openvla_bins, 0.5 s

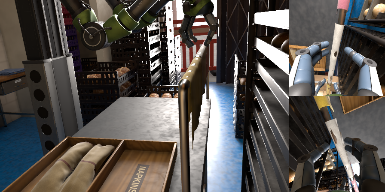R 180 -179 810, 10 95 28, -86 -6 51, 38, tips 0 -28 145, 12 27 146, -12 28 146. L 232 -234 973, 9 95 28, 97 -3 -23, 38, tips 0 28 145, 12 -27 146, -12 -27 146. Base. Camera 470, -8 -95 -29

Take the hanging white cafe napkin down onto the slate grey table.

131 141 132 128 127 130 70 128 126 129 128 129 129 128 129 129 129 142 132 128 127 130 71 128 130 129 128 128 129 128 127 129 128 128 128
